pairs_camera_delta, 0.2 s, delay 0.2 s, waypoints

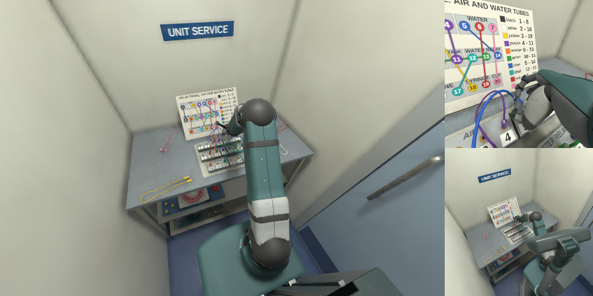R 5 -102 989, -49 37 79, 49 -64 60, 0, tips 16 35 106, 25 55 109, 6 45 63. Base. Head -19 47. Camera 740, 0 -68 -73

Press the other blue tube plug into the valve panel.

position x=+0 y=+14 z=+15 rotation rx=+9.3 ry=-2.9 rz=+12.0 thumb thumb_x=+3 thumb_y=+9 thumb_z=-4 index index_x=-4 index_y=-10 index_z=-7 middle middle_x=+0 middle_y=-1 middle_z=+1 | base forward=-1 left=+0 turn_left=+0.0 | head pan=+0.3 tilt=+0.0
